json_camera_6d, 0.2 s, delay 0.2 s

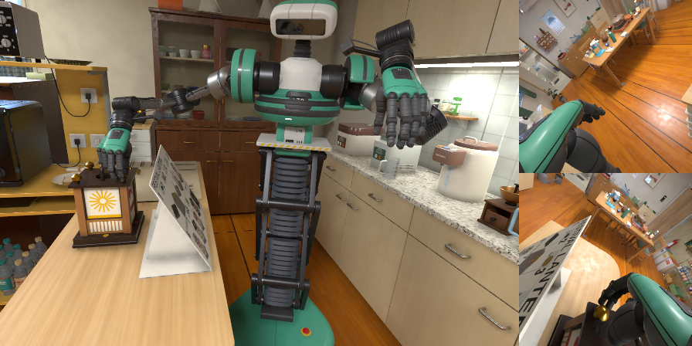R -409 6 866, -6 95 31, 2 31 -95, 22, tips 15 27 124, 24 65 125, 6 64 125, -10 40 66, -21 39 60. L 256 -77 593, -6 95 32, 10 -31 95, 96, tips 15 12 123, 21 -106 124, 4 -106 125, -13 -107 122, -28 -104 102. Base. Camera 1367, 6 -95 -32
{"right": {"position": [-0.409, 0.006, 0.866], "rotation": [0.998, 0.049, 0.037, 0.020, 0.314, -0.949], "gripper": 0.022, "thumb": [0.015, 0.027, 0.124], "index": [0.024, 0.065, 0.125], "middle": [0.006, 0.064, 0.125], "ring": [-0.010, 0.040, 0.066], "little": [-0.021, 0.039, 0.060]}, "left": {"position": [0.256, -0.077, 0.593], "rotation": [-0.993, -0.087, 0.077, 0.100, -0.310, 0.945], "gripper": 0.096, "thumb": [0.015, 0.012, 0.123], "index": [0.021, -0.106, 0.124], "middle": [0.004, -0.106, 0.125], "ring": [-0.013, -0.107, 0.122], "little": [-0.028, -0.104, 0.102]}, "base": [0.000, 0.000, 0.000]}

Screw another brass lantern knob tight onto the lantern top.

{"right": {"position": [-0.408, 0.007, 0.866], "rotation": [0.998, 0.048, 0.037, 0.020, 0.313, -0.949], "gripper": 0.004, "thumb": [0.018, 0.053, 0.115], "index": [0.022, 0.056, 0.122], "middle": [0.005, 0.054, 0.120], "ring": [-0.010, 0.040, 0.064], "little": [-0.021, 0.039, 0.057]}, "left": {"position": [0.256, -0.077, 0.592], "rotation": [-0.993, -0.087, 0.077, 0.100, -0.310, 0.945], "gripper": 0.096, "thumb": [0.015, 0.012, 0.123], "index": [0.021, -0.106, 0.124], "middle": [0.004, -0.106, 0.125], "ring": [-0.013, -0.107, 0.122], "little": [-0.028, -0.104, 0.102]}, "base": [0.000, 0.000, 0.000]}
